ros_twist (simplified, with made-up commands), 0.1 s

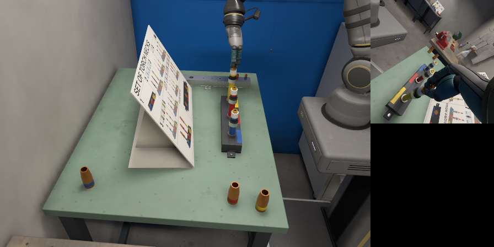R 422 -89 190, 0 -1 -100, 0 100 -1, 1, tips 12 31 104, 21 43 105, 5 46 105. Base. Camera 506 747 627, 7 -76 -64, -100 -9 0

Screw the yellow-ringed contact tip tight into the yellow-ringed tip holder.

twist: {linear: {x: 0.000, y: 0.000, z: 0.000}, angular: {x: 0.00, y: 0.02, z: -2.08}}
gripper: {position: 0.000}
thumb: {thumb_x: 0.000, thumb_y: 0.000, thumb_z: 0.000}
index: {index_x: 0.000, index_y: 0.000, index_z: 0.000}
middle: {middle_x: 0.000, middle_y: 0.000, middle_z: 0.000}
cmd_vel: {linear: {x: 0.000, y: 0.000}, angular: {z: 0.00}}
